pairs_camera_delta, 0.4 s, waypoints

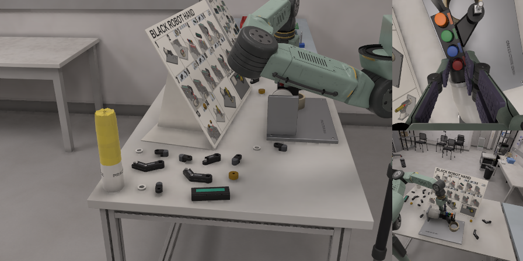R 283 -170 1425, 8 82 57, 87 22 -43, 23. Base. Camera 609, -2 -90 -43

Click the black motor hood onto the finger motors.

position x=-1 y=-9 z=-5 grip=+1 | base forward=+0 left=+0 turn_left=+0.0
